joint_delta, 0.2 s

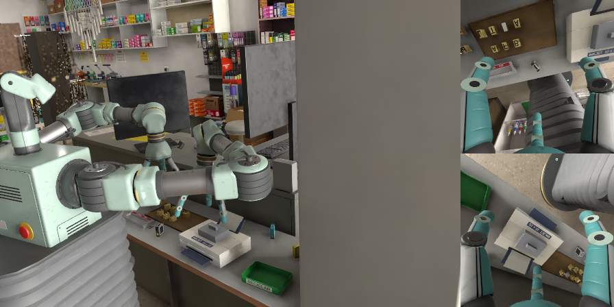R joints 92 71 -81 127 -115 122 118, 333 -319 177, -15 8 -99, 21 98 5, 142, tips 0 -82 147, 71 41 147, -71 41 147. L joints 104 2 -93 89 -110 107 -37, 445 -81 205, 0 0 -100, 0 -100 0, 142, tips 0 82 147, 71 -41 147, -71 -41 147. Torso joints 255. Base. Camera -584 -924 699, 84 45 -30, 45 -89 -7

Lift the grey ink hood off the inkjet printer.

R534501482513458498552500t500500500i500500500m500500500 L502500501499501501499500 T498 B500500500
